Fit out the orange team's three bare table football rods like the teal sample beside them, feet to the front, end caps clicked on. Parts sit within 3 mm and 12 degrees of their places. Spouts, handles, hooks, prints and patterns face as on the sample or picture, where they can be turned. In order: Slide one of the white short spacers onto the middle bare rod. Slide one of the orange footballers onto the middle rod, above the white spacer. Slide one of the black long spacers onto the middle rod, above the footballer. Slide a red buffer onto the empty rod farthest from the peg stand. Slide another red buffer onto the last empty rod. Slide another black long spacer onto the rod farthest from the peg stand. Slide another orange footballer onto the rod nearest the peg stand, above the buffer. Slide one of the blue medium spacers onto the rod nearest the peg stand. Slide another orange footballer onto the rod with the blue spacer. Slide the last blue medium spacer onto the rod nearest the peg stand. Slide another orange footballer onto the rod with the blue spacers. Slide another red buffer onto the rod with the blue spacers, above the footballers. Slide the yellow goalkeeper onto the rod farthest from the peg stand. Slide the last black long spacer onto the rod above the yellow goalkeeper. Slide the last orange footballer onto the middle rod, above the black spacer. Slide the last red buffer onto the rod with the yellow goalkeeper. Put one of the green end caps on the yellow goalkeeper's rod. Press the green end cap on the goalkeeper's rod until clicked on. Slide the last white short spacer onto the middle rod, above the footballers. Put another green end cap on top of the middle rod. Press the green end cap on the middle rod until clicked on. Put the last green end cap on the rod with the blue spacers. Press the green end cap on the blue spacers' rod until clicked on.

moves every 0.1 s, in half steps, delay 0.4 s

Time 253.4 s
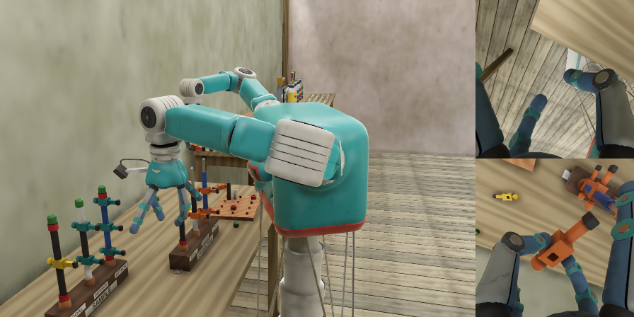C516 R457600642499600499447499415016t500486623i581500620m500515623r419500620e500551700 L464593461500600500417500555030t500522623i596500609m500478623r404500608e525549421

hold
hold
R502498501
R502500501
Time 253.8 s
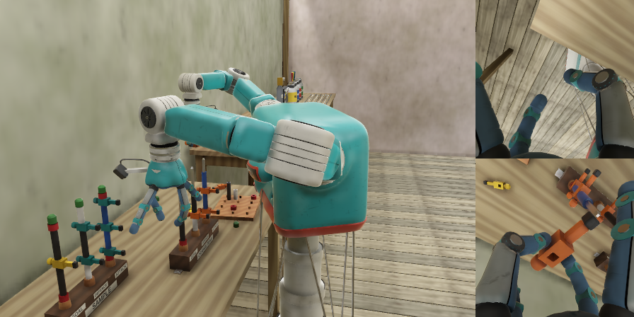C516 R457597637499600500455499411016t500486623i581500620m500515623r419500620e496551698 L464593461500600501417500555030t500522623i596500609m500478623r404500608e525549421

hold
hold
hold
B496500505
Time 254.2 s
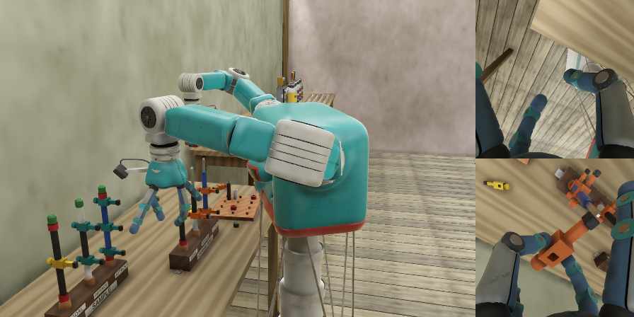C516 R457597637499600500455499411016t500486623i581500620m500515623r419500620e497551698 L464593461500600501417500555030t500522623i596500609m500478623r404500608e525549421

B484500518
L506496500 B469499537
R511494500 B458499549
R509494499 L511494500 B455501554
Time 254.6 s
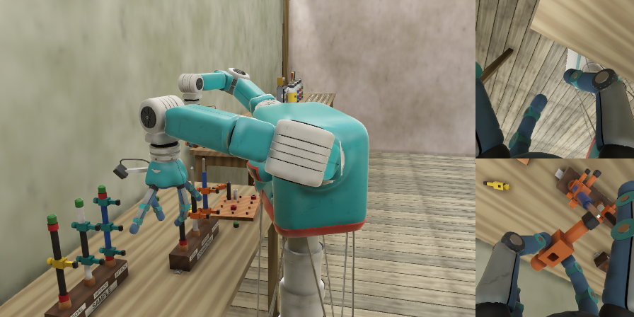C516 R458598637499600500455499411016t500486623i581500620m500515623r419500620e497551698 L464593461500600501417500555030t500522623i596500609m500478623r404500608e526549421

B460502553
B473503545
B488503528
hold
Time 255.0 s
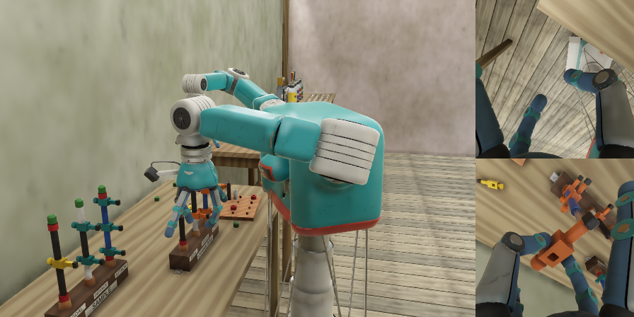C516 R465597632499600499464499407016t500486623i581500620m500515623r419500620e498551696 L489592457500600500412499547030t500522623i596500609m500478623r404500608e557549424

R495500501 L493500500
hold
hold
hold
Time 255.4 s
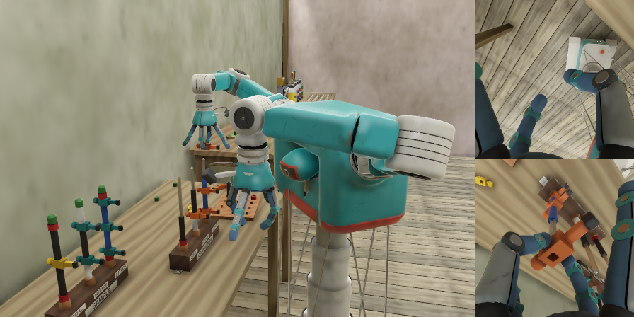C516 R468597625499600499472499404016t500486623i581500620m500515623r419500620e495551692 L508593453499600500408499539030t500522623i596500609m500478623r404500608e575549425

hold
hold
hold
L503496502
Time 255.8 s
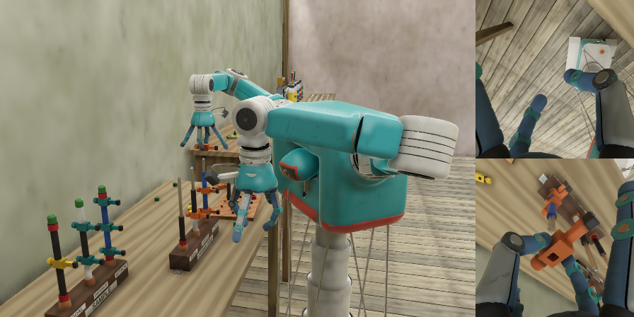C516 R468598625499600499473499404016t500486623i581500620m500515623r419500620e495551692 L508593453500600500408499539030t500522623i596500609m500478623r404500608e575549425

R502500501i501500499m500488495 B500500500
R500506504499500497500t500507497m500490496 L500498500
R500514507499500495500t500506497i500500499m500491496
R499522506i498500501
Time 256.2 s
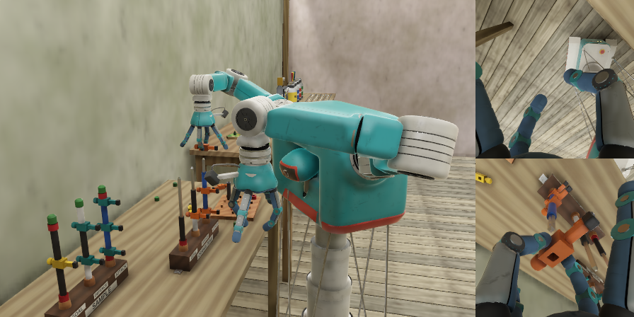C516 R468598625499600499473499404016t500486623i581500620m500515623r419500620e495551692 L508593453500600500408500538030t500522623i596500609m500478623r404500608e575549425

R499530502t500505497m500492496r495500497
R502532501t500505498i498500501
R502534501i499500500m500493497r495500497
R502538501t500505498i501500499r496500497
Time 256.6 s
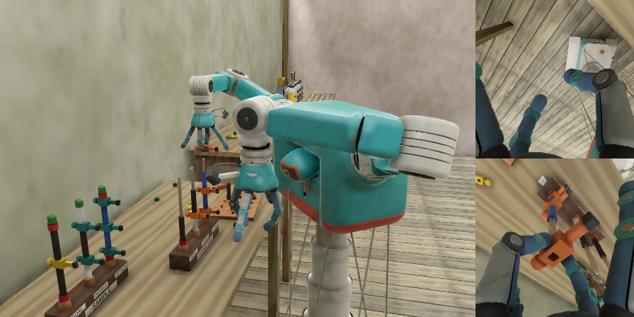C516 R468600626502600499473499404016t500486623i581500619m500515623r419500620e495551693 L508593453500600500408500538030t500522623i596500609m500478623r404500608e575549425

R502544501
R502546501i502500499
R502540501i502500499
R502522501
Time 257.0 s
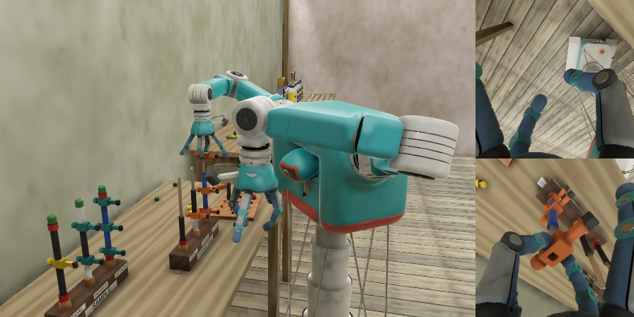C516 R468608626502600499473499404016t500486623i579500620m500516623r415500617e495553693 L508593453500600500408500538030t500522623i596500609m500478623r404500608e575549425

R502506501t500504498r496500497
hold
hold
R502498501t500503499m500495498r497500498
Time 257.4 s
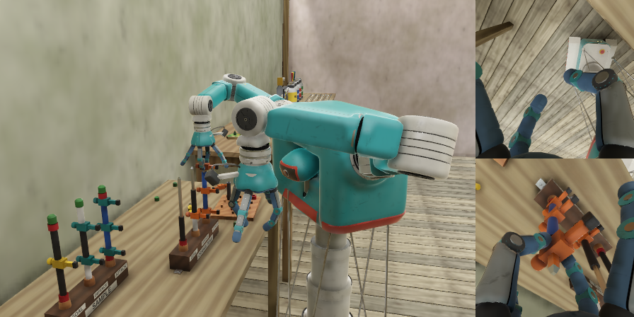C516 R467617626502600499473500404017t500486623i581500619m500516623r415500618e493556693 L508593453500600500408500538030t500522623i596500609m500478623r404500608e575549425

R502500501t500501500m500499500r499500500
R502498501t500499500m500501500r501500500
R502490501t500498500m500502500r501500501
R502464501t500496500m500503500
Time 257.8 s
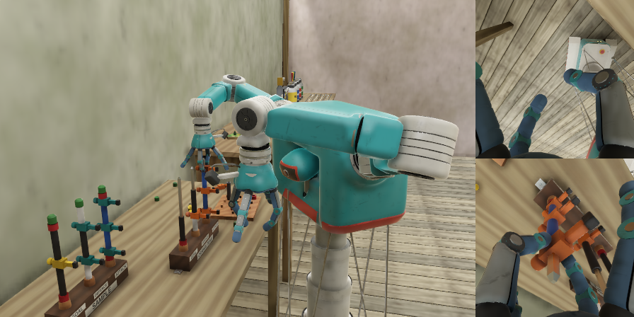C516 R468618626502600499473499404017t500486623i581500619m500516623r415500617e493556693 L508593453500600500408500538030t500522623i596500609m500478623r404500608e575549425

R504438505502498501500t500495500m500504500r499500500
R512420523501488503500t500492500i508500495m500507500r495500496
R520418544499478502500i510500493r494500495
R529448561500470500500i510500493m500504499r493500494
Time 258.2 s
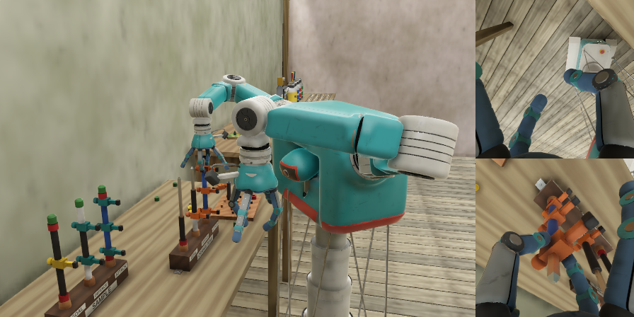C516 R468617626502600499473500404021t500484623i581500619m500518624r415500617e494555693 L508593453500600500408500538030t500522623i596500609m500478623r404500608e575549425

R531484567500464500500i508500494m500501499
R529520566500460500500r495500496
R528544563500460500500i504500497
R527562557502460501500
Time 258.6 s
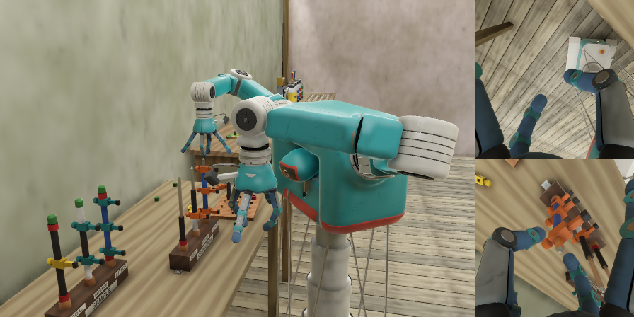C516 R471601633500600499483499401035t500476623i589500614m500524624r413500616e506549698 L508593453500600500408500538030t500522623i596500609m500478623r404500608e575549425

R526572555502460501500r496500497e556490507
R524576554500460500500e548494505
R523576555500462500500
R525578556500462500500r497500497
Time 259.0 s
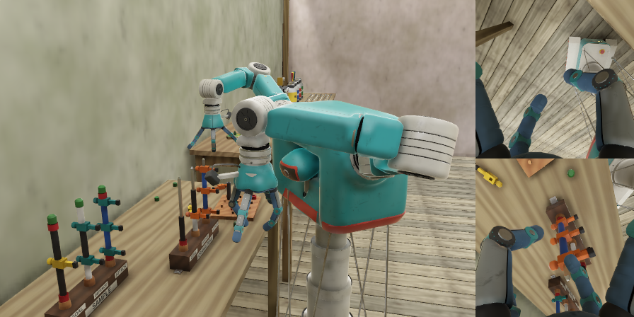C516 R477607646500600499512499401036t500475623i596500609m500525623r411500614e524544702 L508593453500600501408500538030t500522623i596500609m500478623r404500608e575549425

R526576555500460500500r497500497
R524576554500460500500r497500497
R524574554502462501500r496500496
R524576554502460501500
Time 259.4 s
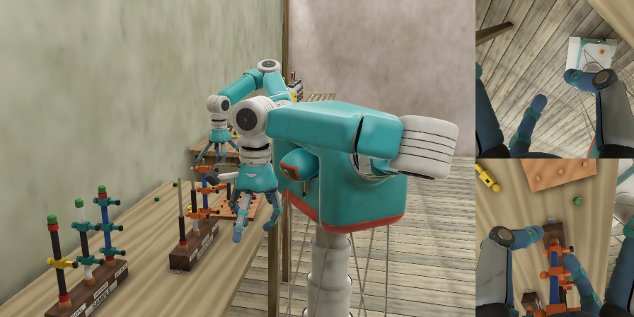C516 R482624658500600500539500408036t500475623i596500608m500525623r408500612e532543702 L508593453500600500408500538030t500522623i596500609m500478623r404500608e575549425

R524574554500462500500
R521564547500466500500
R518550536500474500500
R509528519500486500500
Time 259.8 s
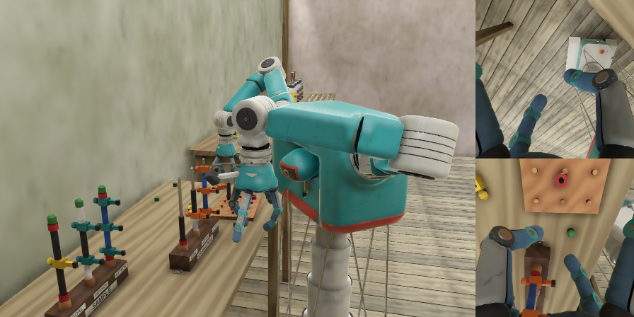C516 R487641670500600501564500423036t500475623i596500609m500525623r408500612e532542702 L508593453500600500408500538030t500522623i596500609m500478623r404500608e575549425

R503508506
hold
hold
hold
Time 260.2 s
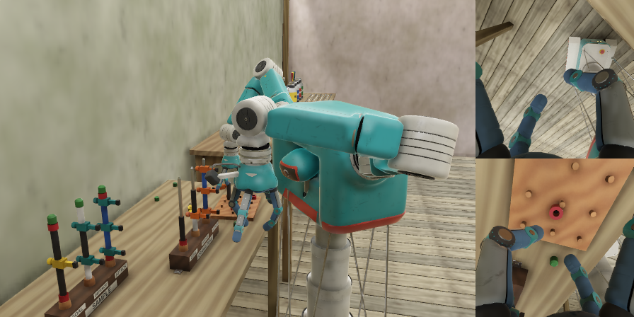C516 R491654679500600500580500440036t500475623i596500609m500525623r408500612e528543702 L508593453500600500408500538030t500522623i596500609m500478623r404500608e575549425

hold
R498496499
hold
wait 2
R501508498
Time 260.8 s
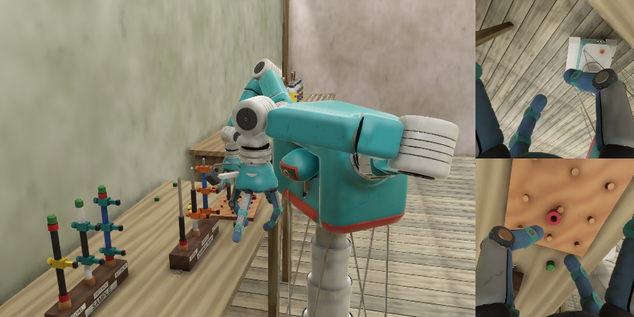C516 R491654679500600501580500440036t500475623i596500609m500525623r408500612e528543702 L508593453500600500408500538030t500522623i596500609m500478623r404500608e575549425

R501524498
R501548498499500502500
R500568500
R502576501
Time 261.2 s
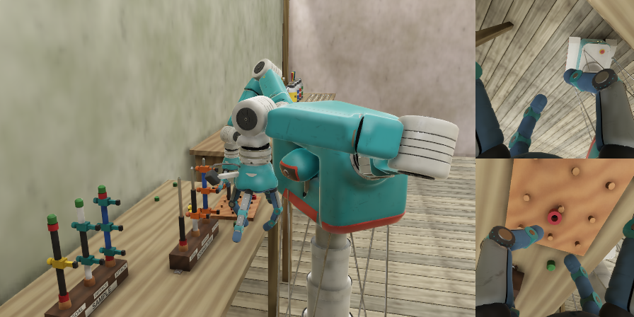C516 R491655679500600501580500440036t500475623i596500609m500525623r408500612e527544702 L508593453500600500408500538030t500522623i596500609m500478623r404500608e575549425

R500574500
R502554501
R502532501
R502512501
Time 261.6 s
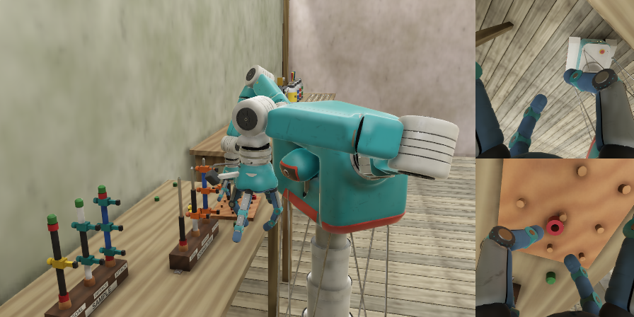C516 R491668679499600500580501440036t500475623i596500609m500525623r408500612e517552703 L508593453500600500408500538030t500522623i596500609m500478623r404500608e575549425

R501502498
hold
R500498500
Rt500505500m500496500
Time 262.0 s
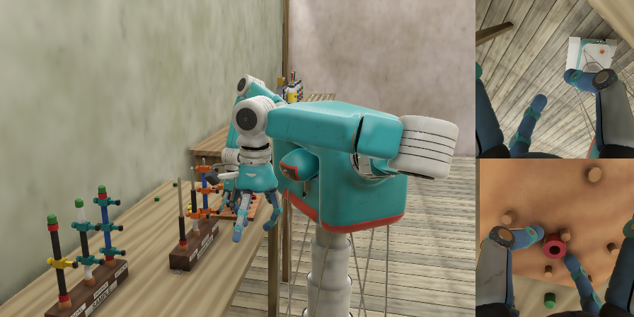C516 R491677679499600500580501440036t500475623i596500609m500525623r408500612e511558703 L508593453500600500408500538030t500522623i596500609m500478623r404500608e575549425

hold
Rt500505500m500496500
Rt500505500m500495500
Rt500505500
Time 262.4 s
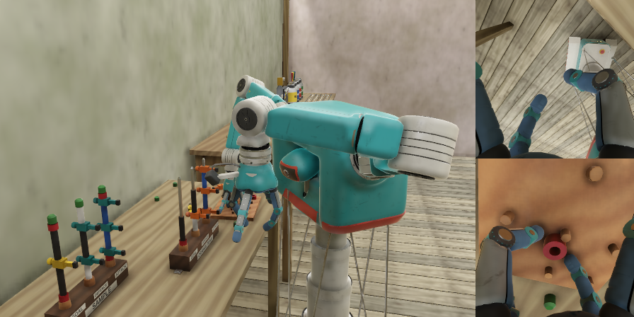C516 R491677679499600500580501440034t500476623i596500609m500524623r408500612e511559703 L508593453500600500408500538030t500522623i596500609m500478623r404500608e575549425

Rt500505500m500495500
Rt500506500m500495500
Rt500503498m500496498
Rt500505496i498500501m500491495r498500498
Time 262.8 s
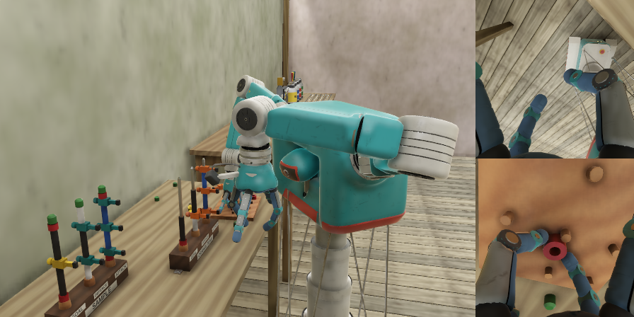C516 R491677679499600500580501440022t500483623i596500609m500519623r408500612e511559703 L508593453500600500408500538030t500522623i596500609m500478623r404500608e575549425

Rt500509495i495500504m500486493r501500501
R500494500t500509495i495500504r503500503
R500470500i495500504r504500503
R501442498i495500504r504500503
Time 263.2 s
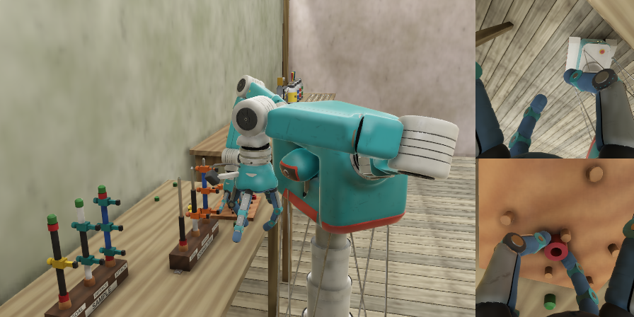C516 R491677679499600500580501440019t500485623i596500609m500517623r408500612e511558703 L508593453500600500408500538030t500522623i596500609m500478623r404500608e575549425

R500414496500504500500i495500504r504500503
R495398488500508500500t500508496i494500504e573442498
R490394478500516500500e574452497
R487398467500524500500i495500503e563466495
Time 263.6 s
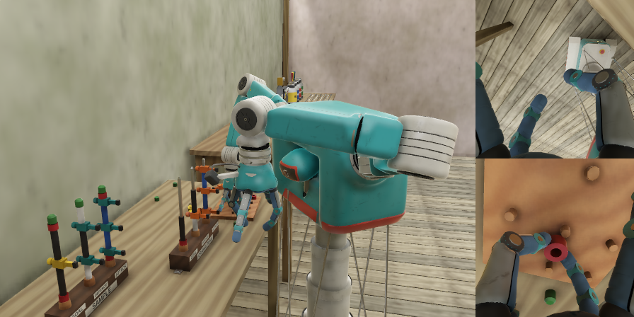C516 R491671679499600500580501440018t500485623i590500614m500517623r412500616e515554703 L508593453500600500408500538030t500522623i596500609m500478623r404500608e575549425

R482406459500532500500i495500503e544480496
R477414452500536500500
R476420449498538499500
R476422449498538499500
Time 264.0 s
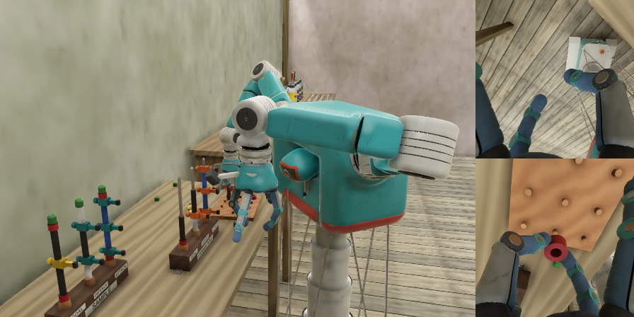C516 R489650674499600500573501431018t500485623i584500618m500517623r415500618e530544703 L508593453500600500408500538030t500522623i596500609m500478623r404500608e575549425

R476424449500538500500i498500501
R476426449500538500500
R475424448500538500500
R476426449500538500500
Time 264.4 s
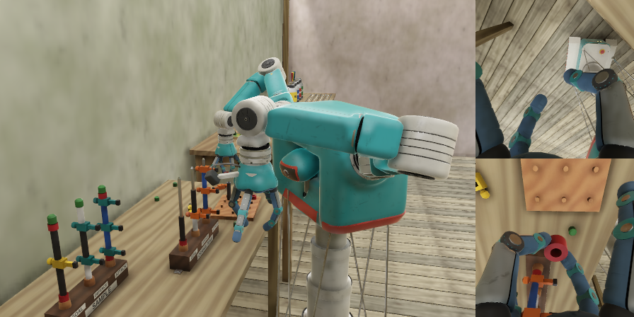C516 R484632663499600500551500414018t500485623i580500620m500517623r415500618e533542702 L508593453500600500408500538030t500522623i596500609m500478623r404500608e575549425

R476424449498538499500
R476426449498538499500
R474432445500538500500
R473440443500538500500
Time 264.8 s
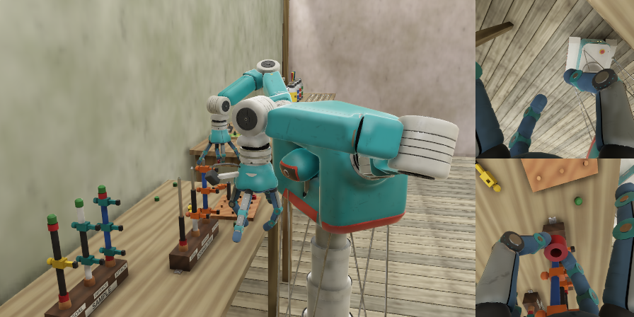C516 R479616652499600500525500403018t500485623i579500621m500517623r415500618e527544703 L508593453500600500408500538030t500522623i596500609m500478623r404500608e575549425

R470454436500538500500
R469466433500538500500
R473482440500532500500
R479494453499524502500
